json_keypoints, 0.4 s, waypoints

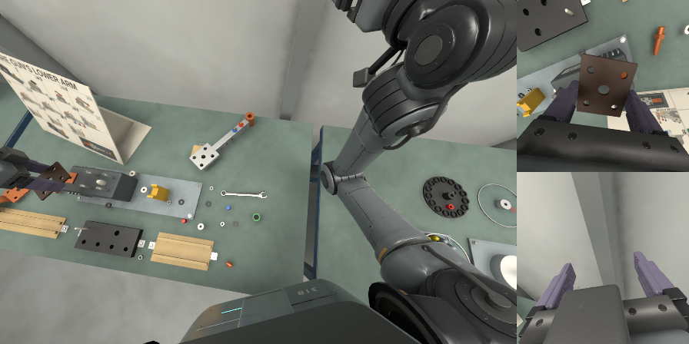R 539 -240 504, 99 0 -14, 0 -100 0, 94. L 469 537 187, 1 -3 -100, 80 60 -1, 71. Base. Camera 211 -11 653, 30 -7 -95, -21 -98 0
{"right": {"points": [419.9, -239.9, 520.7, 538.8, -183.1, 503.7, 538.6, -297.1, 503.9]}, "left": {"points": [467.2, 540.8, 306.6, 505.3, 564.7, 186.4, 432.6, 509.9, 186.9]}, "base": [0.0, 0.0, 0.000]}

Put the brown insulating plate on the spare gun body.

{"right": {"points": [419.5, -240.0, 521.2, 538.4, -183.1, 504.1, 538.3, -297.1, 504.3]}, "left": {"points": [518.2, 469.6, 309.9, 557.9, 466.3, 189.6, 477.0, 470.5, 190.2]}, "base": [0.1, 0.1, 0.000]}
